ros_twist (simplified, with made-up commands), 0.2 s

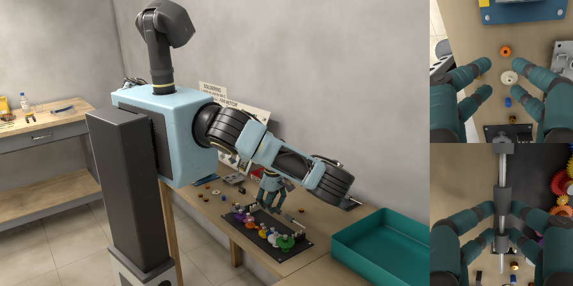R 348 -121 52, 0 9 -100, -100 5 0, 11, tips 19 -13 130, 19 15 130, -19 14 131, -19 -14 130. L 342 224 92, 0 0 -100, 97 -25 0, 21, tips 19 18 131, 19 -19 131, -19 -19 131, -19 19 131. Base. Camera -488 -835 727, 60 71 -36, 74 -67 -8

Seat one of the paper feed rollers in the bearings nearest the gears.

right_twist: {linear: {x: -0.070, y: -0.006, z: -0.014}, angular: {x: -0.28, y: -0.01, z: -0.29}}
right_gripper: {position: 0.000}
right_thumb: {thumb_x: 0.000, thumb_y: 0.000, thumb_z: 0.000}
right_index: {index_x: 0.000, index_y: 0.000, index_z: 0.000}
right_middle: {middle_x: 0.000, middle_y: 0.000, middle_z: 0.000}
right_ring: {ring_x: 0.000, ring_y: 0.000, ring_z: 0.000}
left_twist: {linear: {x: 0.000, y: 0.000, z: 0.000}, angular: {x: 0.00, y: 0.00, z: 0.00}}
left_gripper: {position: 0.021}
left_thumb: {thumb_x: 0.000, thumb_y: 0.000, thumb_z: 0.000}
left_index: {index_x: 0.000, index_y: 0.000, index_z: 0.000}
left_middle: {middle_x: 0.000, middle_y: 0.000, middle_z: 0.000}
left_ring: {ring_x: 0.000, ring_y: 0.000, ring_z: 0.000}
cmd_vel: {linear: {x: 0.000, y: 0.000}, angular: {z: 0.00}}
